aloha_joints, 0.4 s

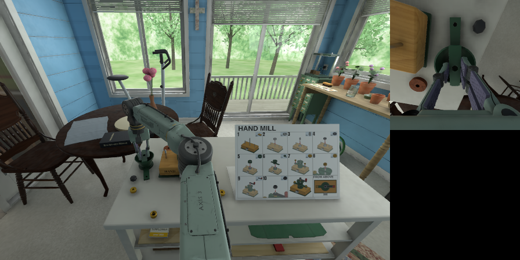R joints -3 98 -85 54 93 -98 33, 806 329 75, 0 0 -100, -40 92 0, 24. Torso joints 596. Base. Camera 246 11 550, 86 10 -50, 12 -99 0
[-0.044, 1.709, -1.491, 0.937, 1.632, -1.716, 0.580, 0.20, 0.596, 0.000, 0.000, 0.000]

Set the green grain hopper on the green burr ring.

[-0.017, 1.801, -1.436, 0.902, 1.669, -1.819, 0.471, 0.00, 0.596, 0.000, 0.000, 0.000]
